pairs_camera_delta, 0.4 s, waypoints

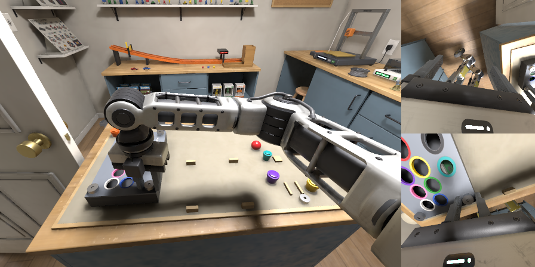R -128 125 418, 0 81 59, 100 6 -8, 33. L -409 186 124, 0 80 59, 42 -54 73, 110. Base. Camera 418, 0 -81 -59

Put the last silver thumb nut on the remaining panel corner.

R: position x=+6 y=-17 z=-12 rotation rx=+0.0 ry=-0.1 rz=-0.1 grip=+5 | L: position x=+0 y=+0 z=+0 | base forward=+0 left=+0 turn_left=+0.0
